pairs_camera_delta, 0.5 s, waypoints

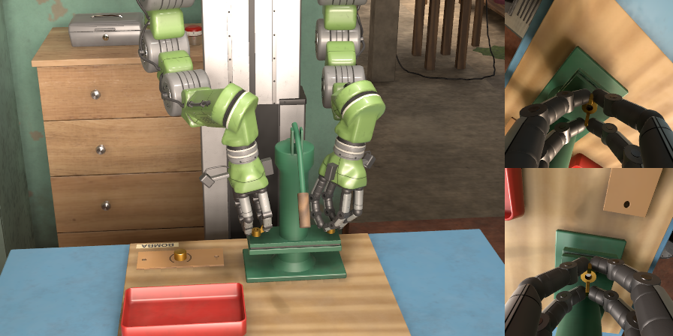R 7 114 1610, 16 90 41, -25 -37 90, 0, tips 18 -6 146, 18 9 146, -18 5 146, -18 -10 147. L 158 109 1618, -18 91 38, 68 40 -62, 0, tips 19 10 146, 18 -5 145, -18 -10 146, -18 5 146. Base. Camera 864, -1 -91 -40

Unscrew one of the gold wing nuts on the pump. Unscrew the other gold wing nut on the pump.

R: position x=+0 y=+0 z=+0 rotation rx=-13.7 ry=-56.3 rz=-32.1 thumb thumb_x=+0 thumb_y=+9 thumb_z=-5 index index_x=+0 index_y=-15 index_z=-7 middle middle_x=+0 middle_y=-14 middle_z=-8 ring ring_x=+0 ring_y=+16 ring_z=-8 | L: position x=+1 y=-1 z=+1 rotation rx=+13.8 ry=-60.9 rz=-21.7 grip=+1 thumb thumb_x=+0 thumb_y=-11 thumb_z=-5 index index_x=+0 index_y=+14 index_z=-6 middle middle_x=+0 middle_y=+15 middle_z=-7 ring ring_x=+0 ring_y=-15 ring_z=-8 | base forward=+0 left=+0 turn_left=+0.0
